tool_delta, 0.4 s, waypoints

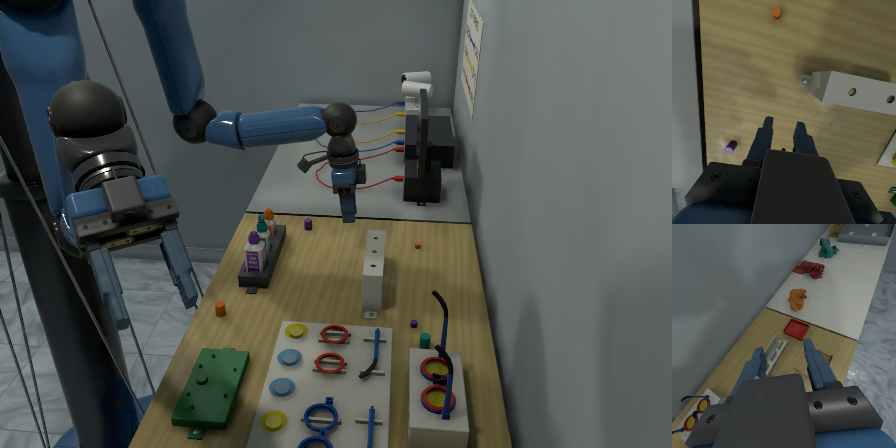R -172 345 458, 42 58 -70, -86 0 -51, 54. L 30 658 1212, 11 99 -2, -11 0 -99, 31. Base. Camera 766, 0 49 87, 100 0 0

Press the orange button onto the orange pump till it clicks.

R500500500 L635465571500509500500 B500500500
